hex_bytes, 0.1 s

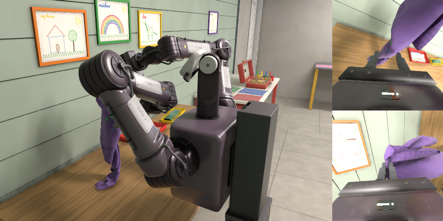R -211 201 1128, -77 42 47, 36 91 -22, 8. L -181 370 1008, -64 51 58, 47 -34 82, 50. Base. Camera 1486, 0 31 95, 100 0 0

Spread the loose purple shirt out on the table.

7FE800805800800800EE181D89B7FA7AF85B8B78B4800800800
